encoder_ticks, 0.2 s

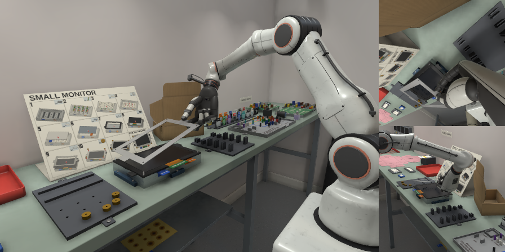R joints 21 32 77 -5 119 16, 618 4 148, -17 97 -17, 0 -17 -98, 0, tips 21 59 176, 33 76 177, 7 75 177, -15 61 80, -31 60 73. Torso joints 405. Base. Camera 30 610 339, 66 -71 -25, -73 -68 -2
2290,2409,2926,1995,3398,2225,0,21,59,176,33,76,177,7,75,177,-15,61,80,-31,60,73,405,0,0,2048

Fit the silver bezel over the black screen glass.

2293,2418,2928,2002,3399,2218,0,25,91,162,29,59,170,7,61,171,-15,61,79,-31,60,73,405,0,0,2048
